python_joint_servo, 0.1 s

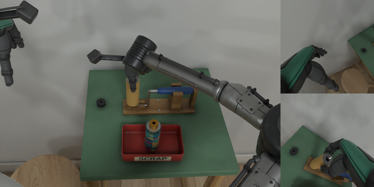R joints 127 59 -118 105 69 -60 61, 598 -265 120, 0 -1 -100, 99 -14 0, 32, tips 15 22 125, 24 70 126, 7 69 125, -10 43 56, -22 41 51. L joints 118 25 -76 99 73 -98 71, 522 7 295, 0 0 -100, -100 0 0, 96, tips 15 12 123, 21 -106 124, 4 -106 125, -13 -107 122, -28 -104 102. Torso joints 184. Base. Camera 47 -195 708, 65 -11 -75, -13 -99 3
right.servo_j([2.217, 1.028, -2.057, 1.824, 1.202, -1.047, 1.057])
right.gripper.move(0.032)
right.move_thumb(0.015, 0.022, 0.125)
right.move_index(0.024, 0.070, 0.126)
right.move_middle(0.007, 0.069, 0.125)
right.move_ring(-0.010, 0.043, 0.056)
right.move_little(-0.022, 0.041, 0.051)
left.servo_j([2.061, 0.443, -1.328, 1.734, 1.267, -1.703, 1.233])
left.gripper.move(0.096)
left.move_thumb(0.015, 0.012, 0.123)
left.move_index(0.021, -0.106, 0.124)
left.move_middle(0.004, -0.106, 0.125)
left.move_ring(-0.013, -0.107, 0.122)
left.move_little(-0.028, -0.104, 0.102)
torso.move(0.184)
base.move(0.000, 0.000, 0.000)

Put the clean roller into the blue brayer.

right.servo_j([2.217, 1.027, -2.056, 1.822, 1.202, -1.046, 1.057])
right.gripper.move(0.027)
right.move_thumb(0.015, 0.024, 0.125)
right.move_index(0.024, 0.069, 0.126)
right.move_middle(0.007, 0.068, 0.125)
right.move_ring(-0.010, 0.042, 0.056)
right.move_little(-0.021, 0.041, 0.051)
